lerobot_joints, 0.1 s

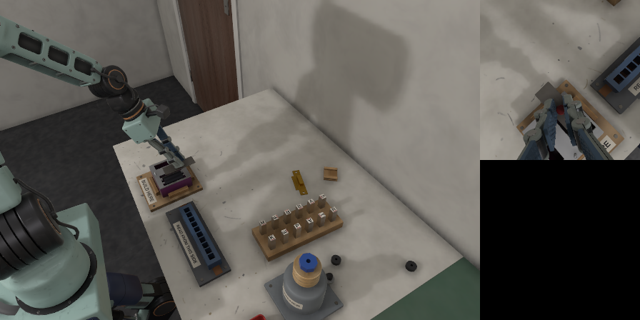R joints -106 33 -58 127 11 29 69, 335 272 120, 36 -15 -92, -41 -91 -1, 12. Torso joints 312. Base. Camera 275 -428 779, 23 66 -71, 92 -39 -6
{"j1.pos": -106.1, "j2.pos": 33.2, "j3.pos": -57.8, "j4.pos": 127.0, "j5.pos": 10.7, "j6.pos": 28.8, "j7.pos": 69.4, "grip.pos": 9, "t1.pos": 312.4, "forward.pos": 0.0, "left.pos": 0.0, "turn_left.pos": 0.0}

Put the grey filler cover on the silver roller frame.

{"j1.pos": -109.8, "j2.pos": 35.1, "j3.pos": -57.5, "j4.pos": 125.5, "j5.pos": 12.0, "j6.pos": 31.1, "j7.pos": 73.5, "grip.pos": 0, "t1.pos": 312.4, "forward.pos": -0.1, "left.pos": -0.2, "turn_left.pos": 0.0}
